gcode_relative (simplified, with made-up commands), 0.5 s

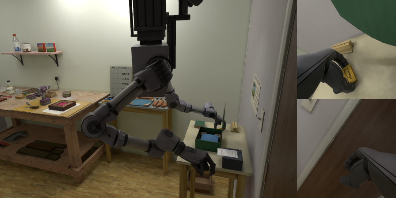R 238 -349 222, 40 -15 -91, 85 -31 42, 28, tips 15 26 125, 22 68 125, 5 68 125, -11 40 66, -27 38 59. L 506 451 15, 0 0 -100, -93 -36 0, 51, tips 15 -12 124, 23 -78 125, 5 -78 125, -11 -40 61, -27 -37 56. Base. Camera 70 -1099 811, -8 94 -32, 100 8 -4

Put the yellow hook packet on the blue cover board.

T1 G91 G1 X0.0 Y0.0 Z0.0 A0.0 B0.0 C0.0 S27.9
T2 G91 G1 X-13.5 Y-10.8 Z36.4 A0.5 B1.0 C-4.8 S36.2
T2 M100 (ring) -0.1 -1.5 -3.7
T2 M100 (little) -0.1 -1.0 -3.4
